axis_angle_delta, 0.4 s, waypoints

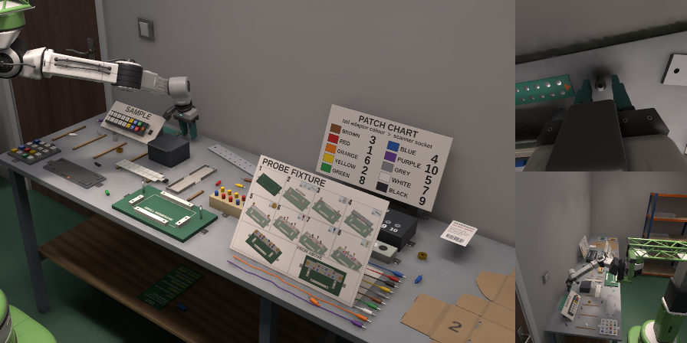R 954 -190 27, 20 0 -98, 1 -100 0, 38. Base. Camera -664 -1680 1079, 71 50 -49, 59 -81 3

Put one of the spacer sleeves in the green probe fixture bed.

position: 0.0 0.0 0.1; rotation: 0.99 0.00 -0.16 0.2; gripper: 1.1
base: 0.0 0.0 0.0
